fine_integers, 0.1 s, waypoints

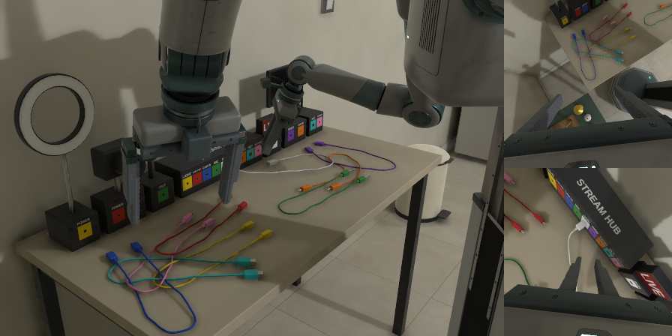R 365 -583 852, 37 -11 -92, 6 -99 14, 33. L 506 187 1073, 16 -31 -94, -89 -45 0, 128. Base. Camera 397 848 1425, 1 -91 -41, -100 -1 0
36539,-58294,85177,29592,1312,5617,3281,50561,18748,107263,24886,-15372,4429,12800,0,0,0

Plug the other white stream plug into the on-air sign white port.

33877,-65600,83851,28042,9574,6771,3281,50605,18694,107235,24936,-15360,4396,12800,-14,15,-5
